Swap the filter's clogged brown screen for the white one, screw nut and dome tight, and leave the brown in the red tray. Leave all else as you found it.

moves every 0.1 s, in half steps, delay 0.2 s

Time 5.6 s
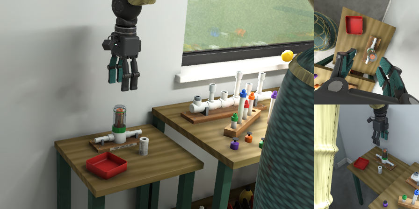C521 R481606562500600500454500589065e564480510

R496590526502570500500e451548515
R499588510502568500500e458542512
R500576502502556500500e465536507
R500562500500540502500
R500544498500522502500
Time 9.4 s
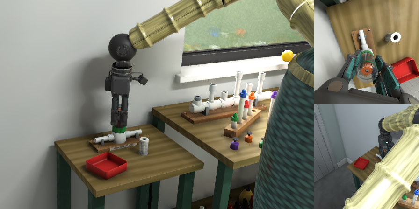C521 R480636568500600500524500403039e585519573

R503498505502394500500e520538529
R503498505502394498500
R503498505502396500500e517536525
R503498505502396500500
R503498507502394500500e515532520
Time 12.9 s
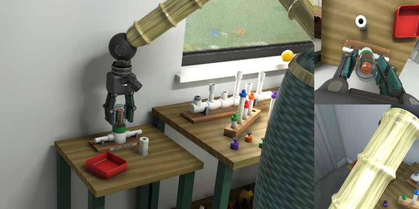C521 R480636568500600500405500468054e572502552

R500500500498608500500
R500500500500608500500e461480438
R500500500500604500500
R500498500500588500500
R500498500500568500479
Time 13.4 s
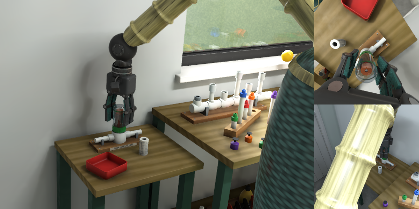C521 R480636568500600500422500562054e562496536

R500500500500542500500
R500500500500514500500
R500500500500478500500
R500500500500446500500e523506538
R500500500500416500500
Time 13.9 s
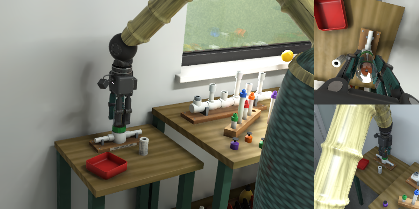C521 R480636568500600500455500589039e558495529

R500500500500398500500e541516567
R500500500500392500500
R500500500500390500500e546526573
R498500502500390500500
R498500502498390502500
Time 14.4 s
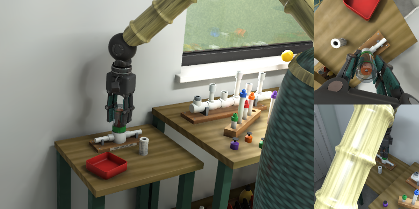C521 R480635568500600500406500534039e566498542

R498500502498390500500e541538567
R498500502500390500500
R498500502500390502500e536542560
R498500502500390502500
R498500502500390500500e531546551
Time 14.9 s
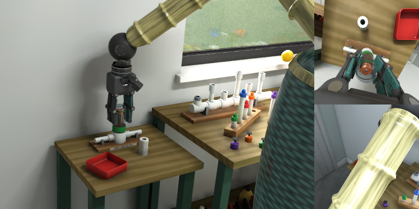C521 R480635568501600500429501430039e578509562

R498500502500390500500
R498500502500390500500
R498500502500390500500e524544540
R498500502500390500500
R498500502498390502500e521542533
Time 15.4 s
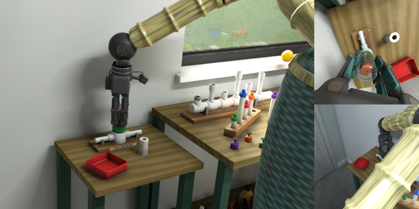C521 R480635568501600501523500403039e585520573

R498500500498390500500e520544531
R498500500500390500500
R498500500500390500500e516540527
R498500500500390500500
R498500500500392500500e513534520
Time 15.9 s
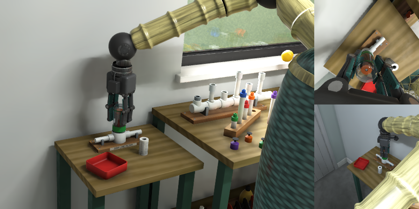C521 R480635568500600501595500468039e590530581

R500500500500394500500
R500500500500396500500e512534518
R500500500500396500500
R500500500500394500500e506530513
R500500500500396498500e508532513
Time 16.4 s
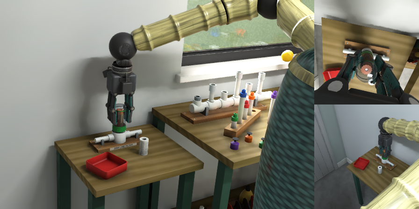C521 R480635568500600500579500562039e593538585

R500500500500406500500
R500500502502422500500
R500500502502450500500
hold
hold
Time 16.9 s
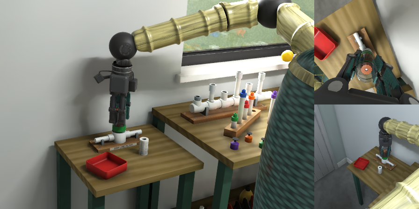C521 R479635568500600500507500600039e594544588

R500500502502504500515e500506502
R500500502502510500500e500500500
R500500500500530500500
R501498496500554500500e495484493
R500498498500578500500
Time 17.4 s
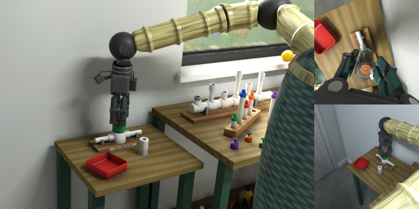C521 R480635569499600500509500600054e594544587

R502500500500594500500e493478491
R500500498500602500500
R498500498500604500500e490474486
R498498498500604500500
R500500500498604500500e492472485
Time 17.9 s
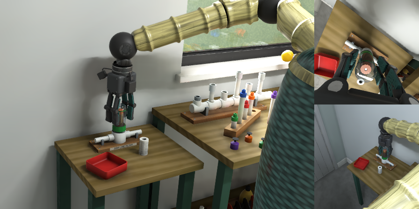C521 R480635568500600500577500563054e592537585

R500498500498604500500e492472485
R500500500500604500500
R500498498500604500500e489466480
R500498498500604500500
R500500500500604500500e487466478
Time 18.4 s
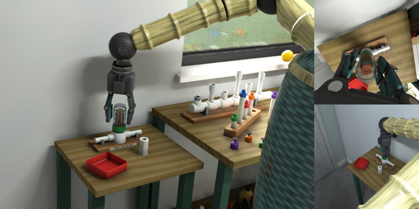C521 R480635568500600500598500482054e590531581

R500500498500604500500
R500498498500604500500e484464473
R500498500500602500500
R500500500498602500500
R500500498498604500500e479464467
